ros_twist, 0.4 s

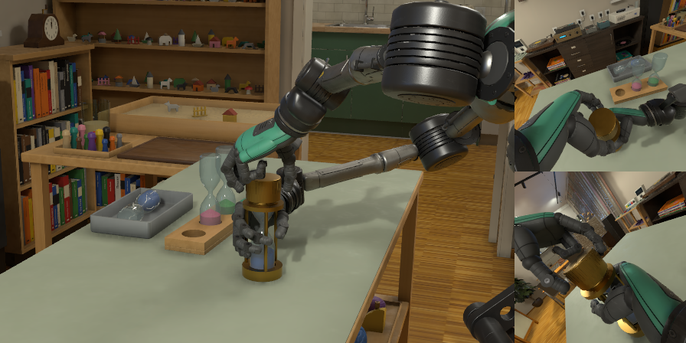R 490 -108 83, -27 94 -21, 96 29 5, 21, tips 17 29 122, 21 81 126, 6 48 125, -13 63 121, -27 74 109. L 498 -138 160, -9 -35 -93, -97 23 1, 63, tips 15 -8 124, 24 -86 126, 6 -86 126, -10 -40 63, -21 -39 58. Base. Camera 522 1044 477, -1 -97 -24, -100 1 1

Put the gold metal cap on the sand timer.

right_twist: {linear: {x: 0.005, y: 0.000, z: 0.000}, angular: {x: 0.01, y: -0.01, z: -0.16}}
right_gripper: {position: 0.006}
right_thumb: {thumb_x: 0.000, thumb_y: 0.000, thumb_z: 0.000}
right_index: {index_x: 0.000, index_y: 0.000, index_z: 0.000}
right_middle: {middle_x: 0.000, middle_y: 0.000, middle_z: 0.000}
right_ring: {ring_x: 0.000, ring_y: 0.000, ring_z: 0.000}
right_little: {little_x: 0.000, little_y: 0.000, little_z: 0.000}
left_twist: {linear: {x: -0.003, y: 0.000, z: 0.003}, angular: {x: -0.01, y: -0.03, z: 1.66}}
left_gripper: {position: 0.063}
left_thumb: {thumb_x: 0.000, thumb_y: 0.000, thumb_z: 0.000}
left_index: {index_x: 0.000, index_y: 0.000, index_z: 0.000}
left_middle: {middle_x: 0.000, middle_y: 0.003, middle_z: 0.000}
left_ring: {ring_x: 0.000, ring_y: 0.000, ring_z: 0.000}
left_little: {little_x: -0.001, little_y: 0.000, little_z: 0.002}
cmd_vel: {linear: {x: 0.000, y: 0.000}, angular: {z: 0.000}}
